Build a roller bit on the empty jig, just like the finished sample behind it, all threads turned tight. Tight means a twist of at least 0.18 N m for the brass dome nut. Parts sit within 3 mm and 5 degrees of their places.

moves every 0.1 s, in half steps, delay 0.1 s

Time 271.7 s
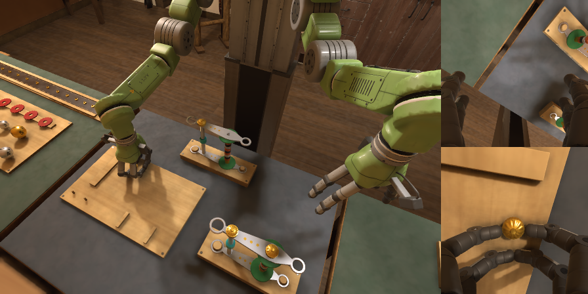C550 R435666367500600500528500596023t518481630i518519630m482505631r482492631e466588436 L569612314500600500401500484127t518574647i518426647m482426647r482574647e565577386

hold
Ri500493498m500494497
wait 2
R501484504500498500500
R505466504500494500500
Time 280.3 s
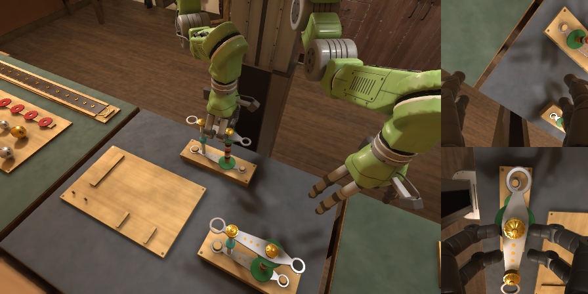C550 R502625372500600500471500404033t519476631i518524631m482524631r482476631e480586442 L569612314500600500401500484127t518574647i518426647m482426647r482574647e565577386

R502498486500388500500e501474492 Le500502500
R506498488500388500500
R509500488500388500500
R511500492499388498500
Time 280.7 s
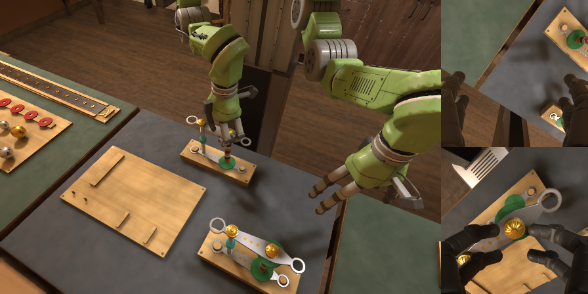C550 R503624368500600501553501415033t519476631i518524631m482524631r482476631e481580439 L569612314500600500401500484127t518574647i518426647m482426647r482574647e565577386

R514498495499388498500
R516498498500388500500
R516498501498388501500e506498495
R515498504497388500500e504504499
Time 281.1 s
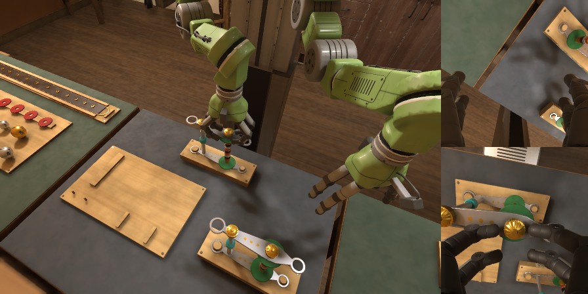C550 R506624366500600501599500483033t519476631i518524631m482524631r482476631e482577438 L569612314500600500401500484127t518574647i518426647m482426647r482574647e565577386

R516500508500388500500e503502500
R514498512500388500500e504502502
R511500514500388500500e502504506
R509498516500388500500e500502507
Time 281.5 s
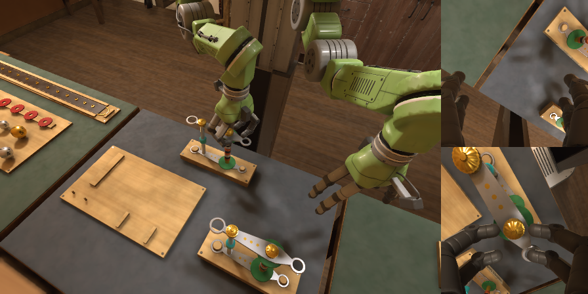C550 R509624367500600500578500563033t519476631i518524631m482524631r482476631e483577438 L569612314500600500401500484127t518574647i518426647m482426647r482574647e565577386

R506498518500386500500e500502510
R503500520500388500500e497504512
R498500521500388500500e495506514
R494498519500388500500e495504514
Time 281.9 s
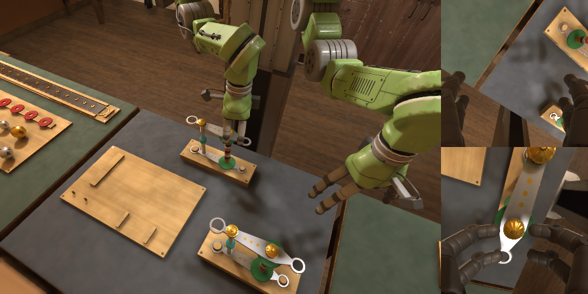C550 R511624371500600500494500600033t519476631i518524631m482524631r482476631e482578441 L569612314500600500401500484127t518574647i518426647m482426647r482574647e565577386

R492498519500388500500e495502514
R489500516500388500500e494502512
R487500512500388500500e494502509
R484500512500388500500e494504509
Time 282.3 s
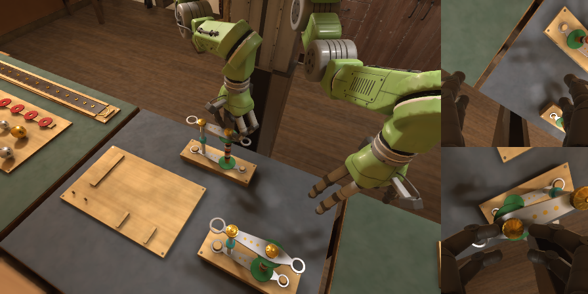C550 R510624374500600500428500570033t519476631i518524631m482524631r482476631e481579443 L569612314500600500401500484127t518574647i518426647m482426647r482574647e565577386

R483498508500386500500e496502508
R482500503500386500500e496500505
R483502500498388501500e497500502
R484504499498396501500t499503500i500497500m500497500r500503500e497498502
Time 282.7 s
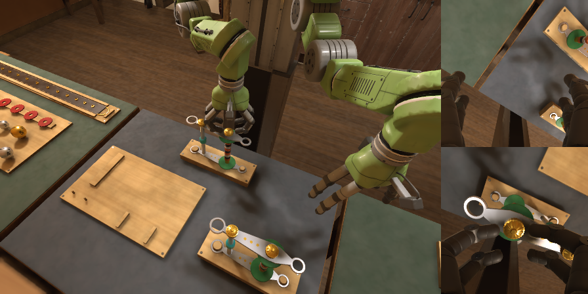C550 R506624375500600500400500492033t519476631i518524631m482524631r482476631e480579445 L569612314500600500401500484127t518574647i518426647m482426647r482574647e565577386

R490502500500434500500t499505500i500495500m500495500r500505500
R496500501500476500500i500495500m500495500r500505500
Rt500504500i500495500m500495500r500505500
Rt500498500i500495500m500495500r500505500
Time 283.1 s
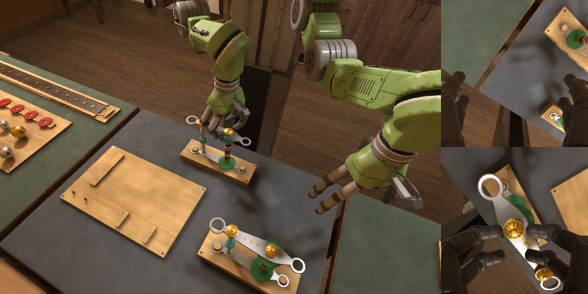C550 R504625374500600500417500445025t518480631i518520631m482520631r482480631e480579446 L569612314500600500401500484127t518574647i518426647m482426647r482574647e565577386

Ri500499500m500495500r500505500
Rm500495500r500505500
Rm500495500r500505500
Rm500495500r500505500
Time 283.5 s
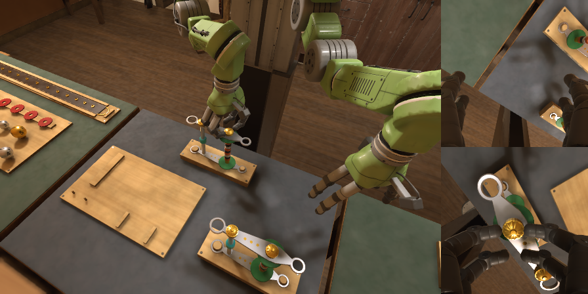C550 R504625374500600500417500445025t518478631i518519631m482514631r482486631e480579446 L569612314500600500401500484127t518574647i518426647m482426647r482574647e565577386

Rm500495500r500505500
Rm500495500r500505500
Rm500495500r500505500
Rt500504499i500498499m500499499r500501499
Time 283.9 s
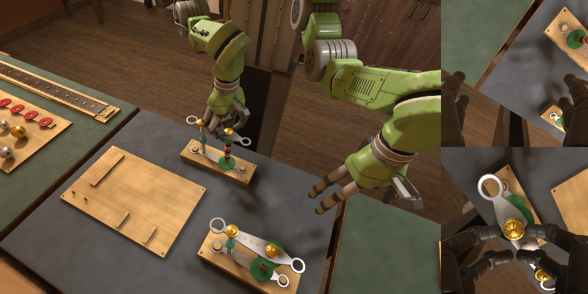C550 R504625374500600500417500445026t518478631i518519631m482509631r482491631e480579446 L569612314500600500401500484127t518574647i518426647m482426647r482574647e565577386

Rt500507498i500494497m500496497r500504497
Rt500508497i500491496m500493495r500507495
Rt500507497i500490495m500492495r500508495
R500500503500508500500t500508497i500488496m500492496r500509496
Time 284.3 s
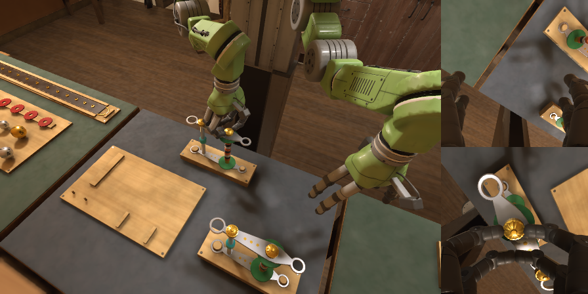C550 R504625374500600500417500445021t518481630i518518630m482506629r482494629e480579446 L569612314500600500401500484127t518574647i518426647m482426647r482574647e565577386

R506500505500546500500i500488495
R513498508500588500500i500489496m500492496
R516498505500608500500r500508495
R516500501500612500500
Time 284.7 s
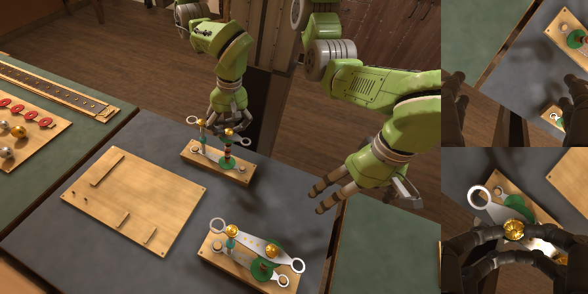C550 R506625375500600500401500486020t518482631i518518631m482506630r482495630e480580445 L569612314500600500401500484127t518574647i518426647m482426647r482574647e565577386

R516500498500612500500
R515500496500614500500e508512487
R512500493500614500500e508502487
R509500488500612500500e506498485
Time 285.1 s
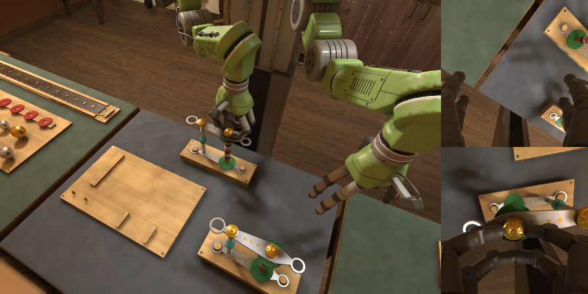C550 R510625374500600500425500566020t518482631i518518631m482506630r482495630e482584442 L569612314500600500401500484127t518574647i518426647m482426647r482574647e565577386

R506500488499612498500e506500485
R502500486499612498500e506502485
R499500486500614500500e505500484
R495500486500614500500e504500485
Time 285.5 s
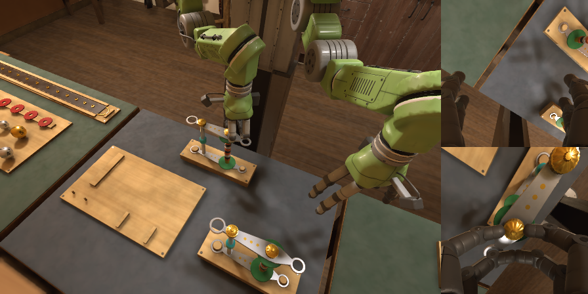C550 R511625370500600500498500600020t518482631i518518631m482506630r482495630e483584439 L569612314500600500401500484127t518574647i518426647m482426647r482574647e565577386

R490498487500614500500e503504488 Le500498500
R489498488500612500500e500500490
R486500491499612498500e500500493
R484500495497614500500e496504495 Le500498500
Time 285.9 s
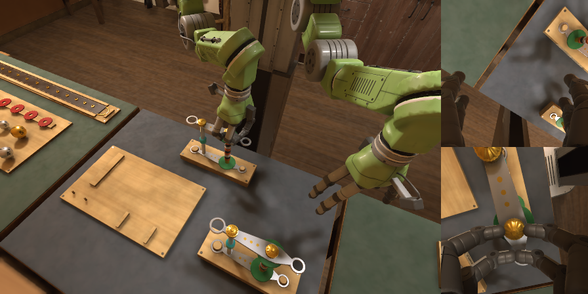C550 R510625367500600500574500567020t518482631i518518631m482506630r482495630e484584436 L569612314500600500401500484127t518574647i518426647m482426647r482574647e565577386

R483500498500614500500e498502497
R481500502500612500500e496498501
R481500504500612500500e494500505
R482500509500612500500e495502506
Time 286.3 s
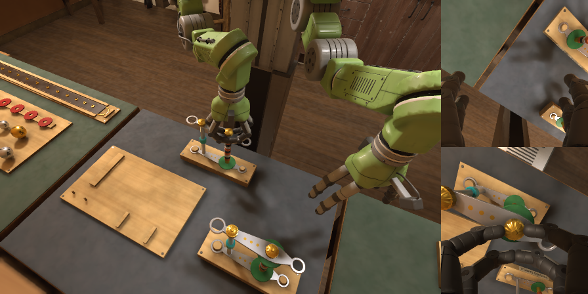C550 R506625366500600500599500489020t518482631i518518631m482506630r482495630e483584436 L569612314500600500401500484127t518574647i518426647m482426647r482574647e565577387

R484500512500614500500e493502510
R485498514498614501500e494500512
R488498517498612501500e494500515
R492500519499612498500e495502516
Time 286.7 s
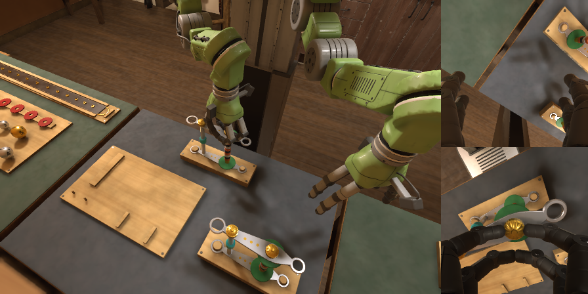C550 R503625368499600500557500418020t518482631i518518631m482506630r482495630e481584438 L569612314500600500401500484127t518574647i518426647m482426647r482574647e565576387

R496500521499612498500e495506514
R497500520500612500500
R502500519500612500500
R506500518500604500500t500505497i500491496m500493496r500506496
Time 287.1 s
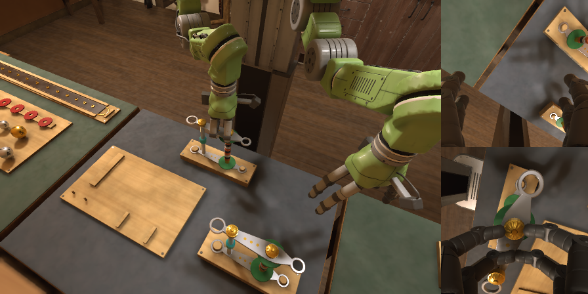C550 R502625372500600500466500406020t518482631i518518631m482506630r482495630e481588441 L569612314500600500401500484127t518574647i518426647m482426647r482574647e565577387

R504500512500566500500t500502499i500497499m500498499r500502499
R499500506500524500500t500499500i500501500m500501500r500499500
Rt500499500i500501500r500499500
R500498503t500498500i500502500m500502500r500498500
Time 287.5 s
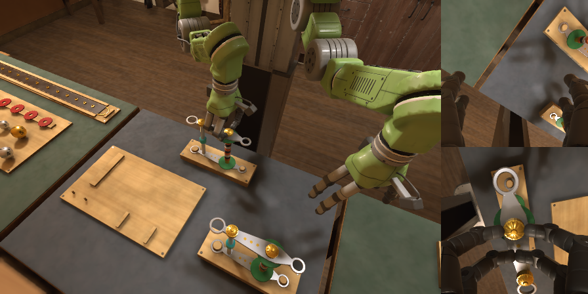C550 R503625373500600500440500420022t518481631i518519631m482507630r482494630e481589442 L569612314500600500401500484127t518574647i518426647m482426647r482574647e565577387

R500498503t500498500i500502500m500502500r500498500
Rt500495500i500505500m500507500r500493500
Rt500493500i500509499m500515500r500484500
Rt500496499i500506499
Rt501500499i500502499
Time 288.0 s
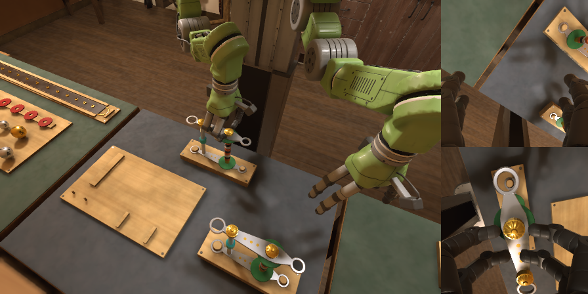C550 R503625373500600500440500420037t518474631i518527631m482519630r482481630e481589442 L569612314500600500401500484127t518574647i518426647m482426647r482574647e565577387

Rt501502500i500498500
Ri500497500m500502500
hold
hold
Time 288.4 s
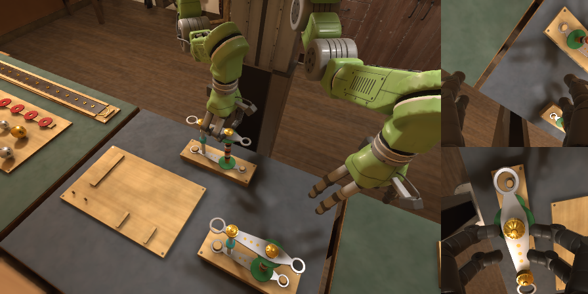C550 R503625373500600500440500420033t519476631i518525631m482524630r482476630e481589442 L569612314500600500401500484127t518574647i518426647m482426647r482574647e565577387

hold
R496496495500454500500
R493494488500406500500
R495496486500388500500
R498498487500388500500e500472493 Le500502500
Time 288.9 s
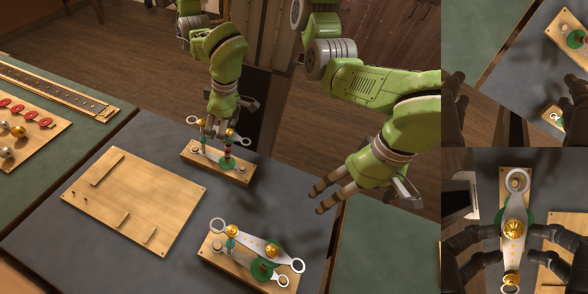C550 R502625371500600500471500404032t519476631i518524630m482524630r482476630e481587441 L569612314500600500401500484127t518574647i518426647m482426647r482574647e565577387

R502498486500388500500
R505498486500388500500
R509500488500388500500
R511498492499388498500
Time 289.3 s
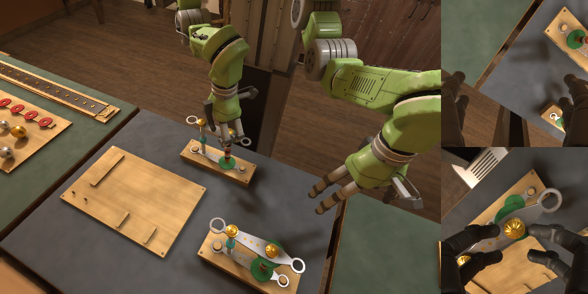C550 R503624368500600500552501415032t519476631i518524630m482524630r482476630e481582439 L569612314500600500401500484127t518574647i518426647m482426647r482574647e565577386

R514498495499386498500
R516498498500388500500
R516498501500388500500
R515500504498388501500e504498499
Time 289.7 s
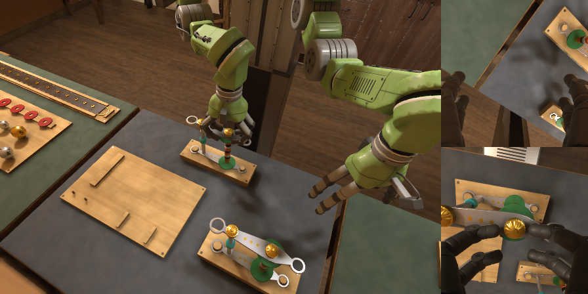C550 R506624366500600500599500483032t519476631i518524630m482524630r482476630e482578437 L569612314500600500401500484127t518574647i518426647m482426647r482574647e565577387

R514500509498388501500e504506502
R514498512500386500500e502504503
R512498513502386499500e501502504
R509500516500388500500e499502508
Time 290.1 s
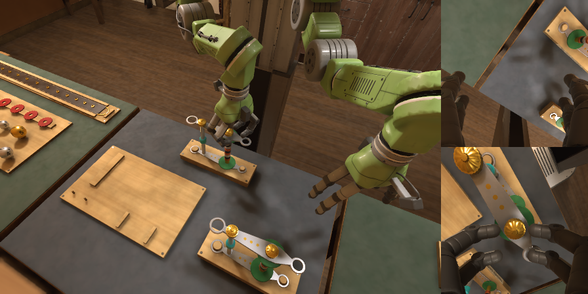C550 R509624367499600500578501563032t519476631i518524630m482524630r482476630e483577438 L569612314500600500401500484127t518574647i518426647m482426647r482574647e565577386

R506500518500388500500e497502512
R503498520500388500500e497502512
R498498521500388500500e495504514
R496498521500388500500e495506514
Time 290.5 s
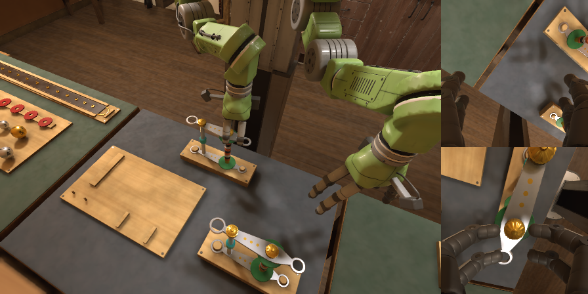C550 R511624370500600500505500600032t519476631i518524630m482524630r482476630e483578440 L569612314500600500401500484127t518574647i518426647m482426647r482574647e565577386

R492500519500388500500e494504512
R489500516500386500500e494502512
R487500512500386500500e493502510
R483498510500388500500e494504509
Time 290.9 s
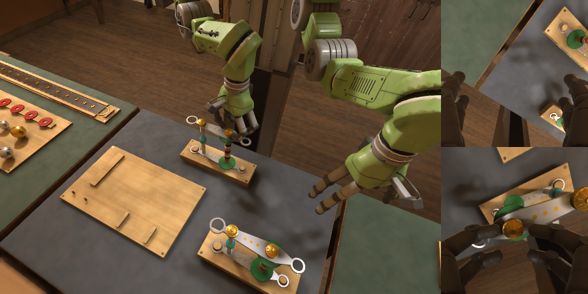C550 R510624373500600500428500569032t519476631i518524630m482524630r482476630e481579443 L569612314500600500401500484127t518574647i518426647m482426647r482574647e565577386

R483498508500388500500e495502506
R484500505500388500500e496500505
R483502500500388500500e497498502
R483504498500394500500t500503500i500497500m500497500r500503500
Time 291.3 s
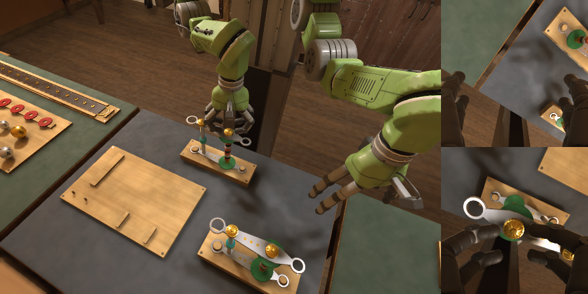C550 R506624375500600500400500492032t519476631i518524630m482524630r482476630e480579445 L569612314500600500401500484127t518574647i518426647m482426647r482574647e565577386

R489504498498434501500t500505500i500495500m500495500r500505500
R497502502498476501500i500495500
R500498503t500501500i500495500m500495500r500505500
Rt500497500i500495500m500495500r500505500
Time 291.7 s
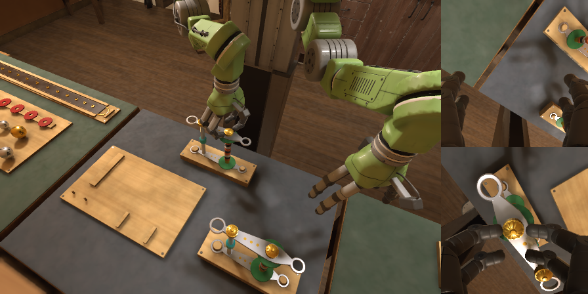C550 R504625374500600500417500444024t519480631i518520631m482520630r482481630e479578446 L569612314500600500401500484127t518574647i518426647m482426647r482574647e565577386

Ri500500499m500495500r500505500
Ri500501499m500495500r500505500
Ri500501500m500495500r500505500
Rm500495500r500505500
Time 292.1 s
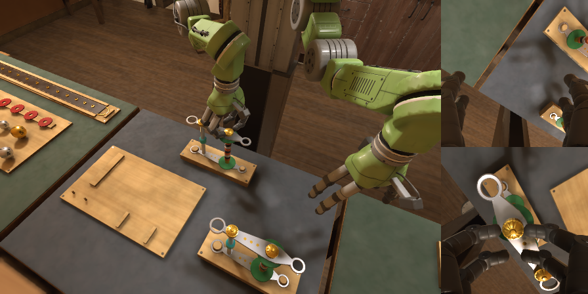C550 R504625374500600500417500445026t519477631i518519630m482515630r482486630e479578446 L569612314500600500401500484127t518574647i518426647m482426647r482574647e565577386

Rm500495500r500505500
Rm500495500r500505500
Rm500495500r500505500
Rm500495500r500505500
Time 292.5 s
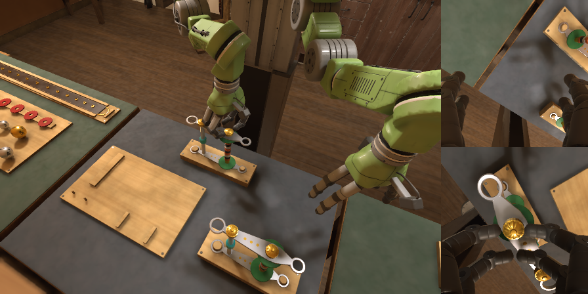C550 R504625374500600500417500445027t519477631i518520631m482509630r482491630e479578446 L569612314500600500401500484127t518574647i518426647m482426647r482574647e565577386

Rt500506499i500496499m500498499r500502499
Rt500509498i500492497m500495496r500505496
Rt500511497i500489495m500491494r500509494
R500500503500508500500
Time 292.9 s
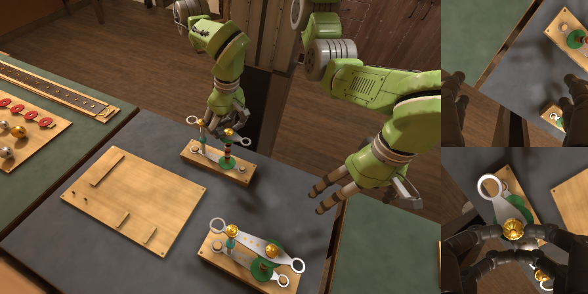C550 R504625374500600500417500445021t519481631i518518630m482506630r482494630e479578446 L569612314500600500401500484127t518574647i518426647m482426647r482574647e565577386

R506500505500548500500i500489495m500491495r500509495
R512500506500590500500
R515500506500608500500
R515500504502612499500
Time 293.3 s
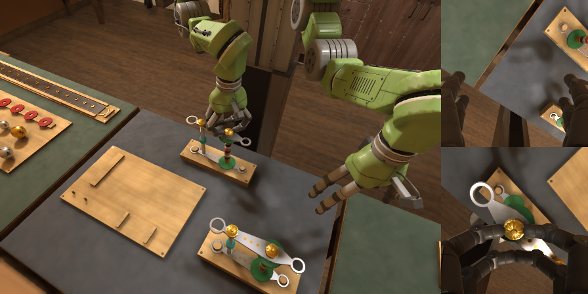C550 R506625375500600500401499487020t519482631i518518630m482506630r482494630e480581445 L569612314500600500401500484127t518574647i518426647m482426647r482574647e565577386

R516500498499612498500
R514500495500612500500
R512500493500612500500e508508484
R510500490500614500500e506500485
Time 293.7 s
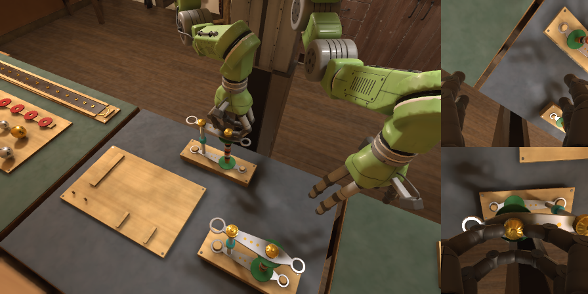C550 R509625374500600500417500556020t519482631i518517630m482506630r482494630e482584442 L569612314500600500401500484127t518574647i518426647m482426647r482574647e565577386

R507500490499614498500e505500486
R503500488499614498500e506500485
R499500486500612500500e505500484
R494500485500612500500e504500485
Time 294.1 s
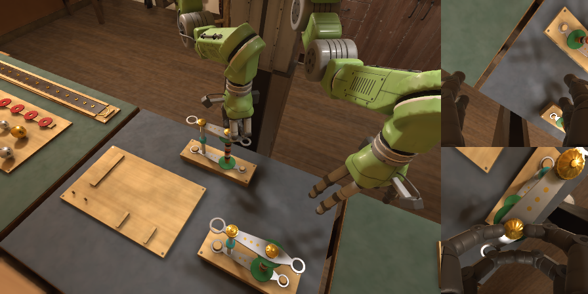C550 R511625371500600500488500599020t519482631i518518630m482506630r482494630e483584439 L569612314500600500401500484127t518574647i518426647m482426647r482574647e565577386

R492500486499614498500e500500487
R489500488499614498500e500502490
R486500491500612500500e498502491
R482502493500612500500e498500494
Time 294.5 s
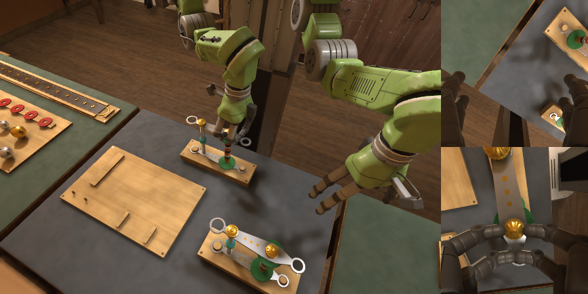C550 R510625367500600500567500574019t519483630i518518630m482506630r482494630e483584436 L569612314500600500401500484127t518574647i518426647m482426647r482574647e565577386

R482502496499612498500e496500498
R481500502499612498500e494502502
R481500504500612500500e494502505
R480502507500614500500e495502506
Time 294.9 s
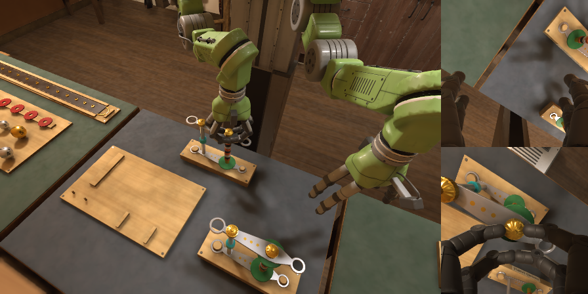C550 R507625366500600500600500499019t519483630i518518631m482506630r482494630e483584436 L569612314500600500401500484127t518574647i518426647m482426647r482574647e565577386

R483502510500614500500e493502510
R485500514500612500500e494502512
R488500517498612501500e494502515
R490502517498612501500e495502516
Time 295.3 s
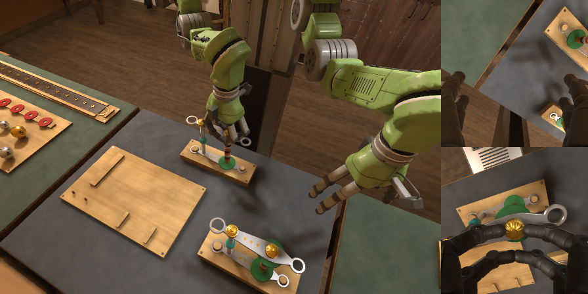C550 R503625367500600500565500424019t519483630i518518631m482506630r482494630e481584438 L569612314500600500401500484127t518574647i518426647m482426647r482574647e565577386

R494502519500612500500e495502516
R497500520499612498500
R500502520500612500500
R503502518500604500500t500505498i500492497m500493497r500507497
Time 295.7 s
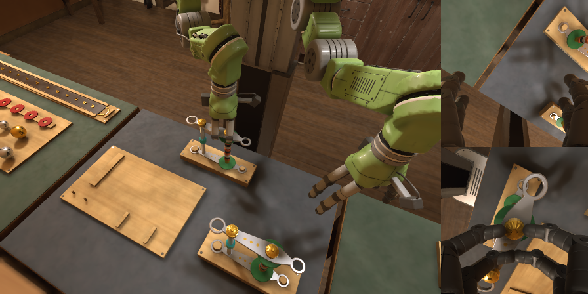C550 R502625371500600500487500401019t519483631i518518631m482506630r482494630e481586441 L569612314500600500401500484127t518574647i518426647m482426647r482574647e565577386

R502502513500566500500t500502499i500497499m500498499r500502499
R500502507500524500500t500499500i500501500m500501500r500499500
Ri500502500
Rt500498500m500502500r500498500
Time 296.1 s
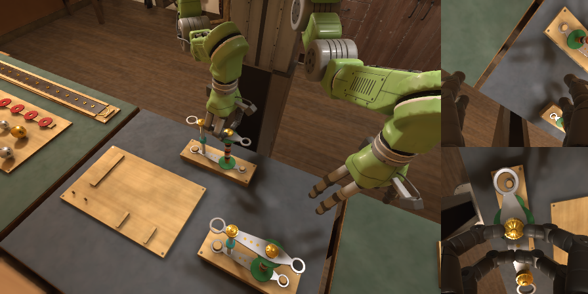C550 R503625373500600500440500420020t519482631i518518630m482507630r482494630e481589442 L569612314500600500401500484127t518574647i518426647m482426647r482574647e565577386

Rt500498500i500503501m500502500r500498500
Rt500495500i500506500m500507500r500493500
R500498503t500491500i500509500m500515500r500484500
Ri500506499m500514500
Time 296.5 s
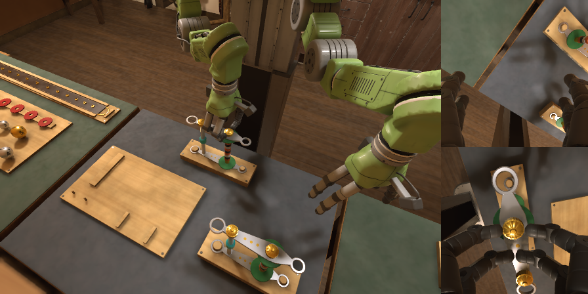C550 R503625373500600500440500420029t519478631i518523631m482511630r482489630e480589442 L569612314500600500401500484127t518574647i518426647m482426647r482574647e565577386

Rt500499500i500502500
Rt500503500i500498500
Ri500497500
hold
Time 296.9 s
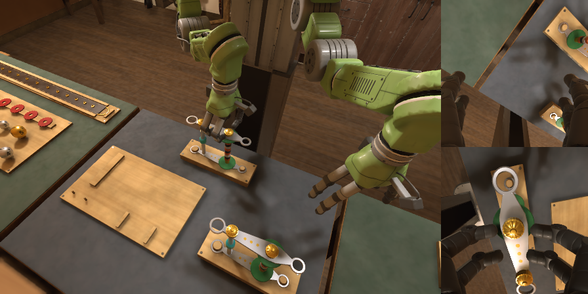C550 R503625373500600500440500420037t519474631i518526631m482523630r482477630e481589442 L569612314500600500401500484127t518574647i518426647m482426647r482574647e565577386

hold
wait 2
R500496503
R500492503500492500500
R498494497500454500500
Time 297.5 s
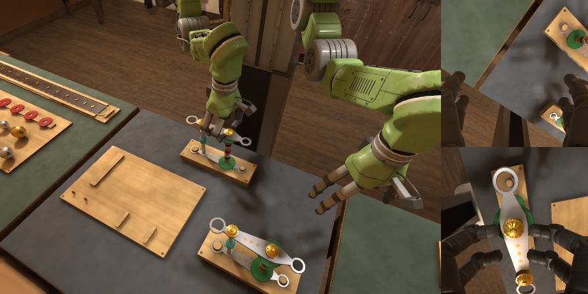C550 R503625373500600500441500420033t519475631i518524630m482523630r482476630e481589442 L569612314500600500401500484127t518574647i518426647m482426647r482574647e565577386

R494498489500412500500
R495498486500392500500
R498498487500388500500
R502500486500388500500
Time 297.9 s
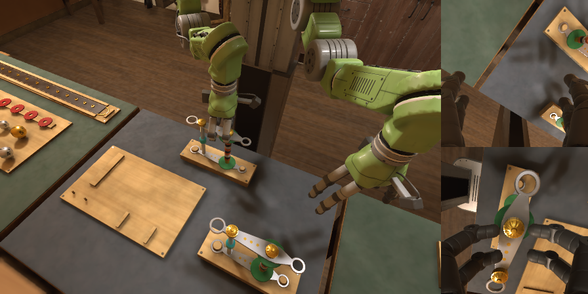C550 R502624371500600500492500400033t519475631i518524630m482523630r482476630e481585440 L569612314500600500401500484127t518574647i518426647m482426647r482574647e565577386

R505500486500388500500
R509498488497388500500
R511498492497388500500
R514498495500388500500
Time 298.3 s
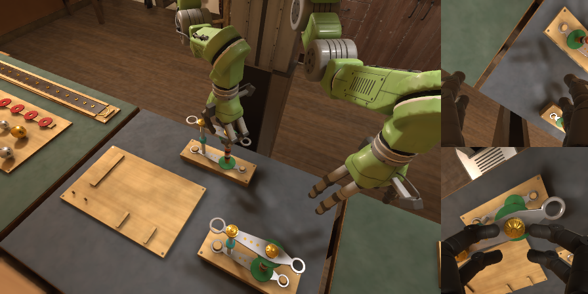C550 R503624367500600500569500428033t519475631i518524630m482523630r482476630e481581438 L569612314500600500401500484127t518574647i518426647m482426647r482574647e565577386

R515498496500388500500
R516498501500388500500
R516500505500388500500
R516500508500388500500e504498502
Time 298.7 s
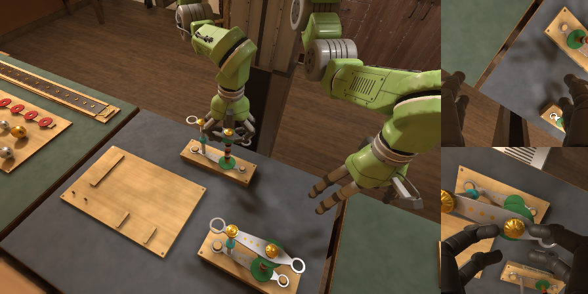C550 R507624366500600500600500504033t519475631i518524630m482523630r482476630e482577437 L569612314500600500401500484127t518574647i518426647m482426647r482574647e565577386

R514498512500388500500e502504503
R511498514500388500500e500504507
R509498516499386498500e499504508
R506498518500388500500e498508511 Le500498500
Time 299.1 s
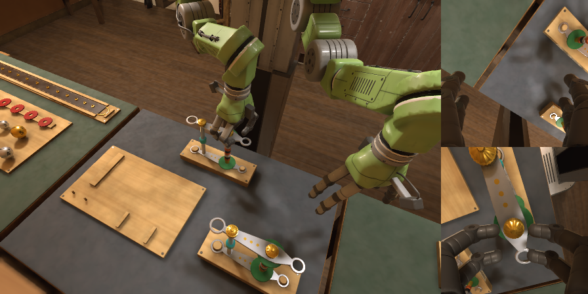C550 R510624368500600500563500578033t519475631i518524630m482523630r482476630e483577438 L569612314500600500401500484127t518574647i518426647m482426647r482574647e565577386

R503498520500388500500e497502512
R500500520500388500500e495500514
R496500518500388500500e495504514
R492500519500388500500e494506512
